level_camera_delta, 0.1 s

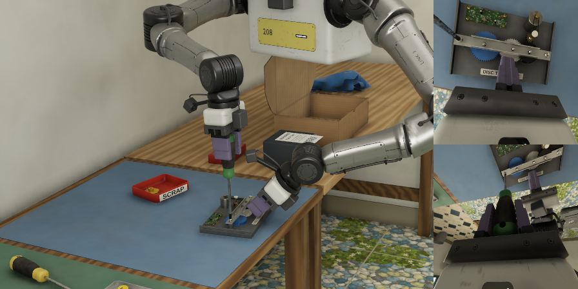R -2 510 1491, 3 100 -2, 51 0 86, 32. L 58 673 1548, -67 70 25, 36 0 93, 0. Base. Camera 707, -2 31 95, 100 5 0

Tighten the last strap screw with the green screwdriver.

R499503501500558500468 L502506503500500499501 B500500500
